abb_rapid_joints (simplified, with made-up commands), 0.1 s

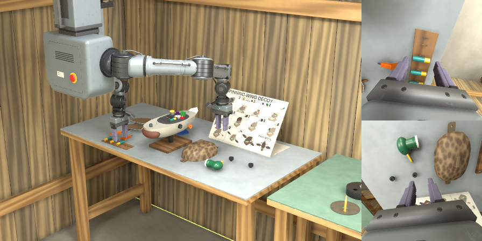R joints 86 50 -104 76 -74 2 117, 537 -400 982, 0 0 -100, 1 100 0, 33. L joints 81 28 -127 109 -53 -20 -101, 341 151 848, 0 0 -100, -100 -3 0, 65. Torso joints 767. Base. Camera -1512 -1988 1941, 70 63 -34, 67 -74 -1
T_ROB_R: MoveAbsJ [86.5,50.4,-103.7,76.2,-73.7,1.8,116.6], v10, fine, tool0;
T_ROB_R: g_MoveTo 32.8;
T_ROB_L: MoveAbsJ [80.9,27.9,-126.7,108.9,-52.8,-20.2,-101.4], v10, fine, tool0;
T_ROB_L: g_MoveTo 64.8;
Set_torso [767.2];
Set_base [0.0,0.0,0.0];

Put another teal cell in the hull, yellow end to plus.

T_ROB_L: MoveAbsJ [79.2,27.3,-127.2,106.7,-51.2,-20.8,-103.0], v150, fine, tool0;
Set_base [0.1,0.0,0.0];
